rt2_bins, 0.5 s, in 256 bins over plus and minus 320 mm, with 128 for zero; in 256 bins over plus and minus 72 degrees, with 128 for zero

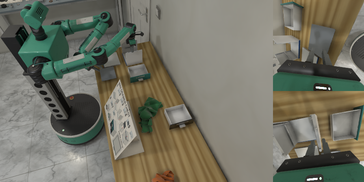R 665 172 168, 0 0 -100, 27 -96 0, 25. L 386 37 85, 60 17 -78, -75 -22 -62, 26. Base. Camera 718 -1082 1148, -2 63 -78, 100 -2 -4

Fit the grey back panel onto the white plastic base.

0 128 128 128 128 128 128 196 127 126 126 129 125 125 194 128 128 128
